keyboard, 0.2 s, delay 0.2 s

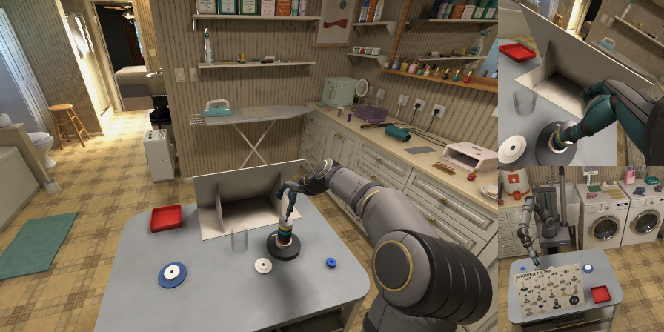R 110 476 552, -31 95 -7, -25 -1 97, 70, tips 12 -2 105, 18 80 105, 3 81 105. Base. Camera 1537, 0 51 86, 100 0 0

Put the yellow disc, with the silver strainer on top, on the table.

> d1 f1 e1 x1
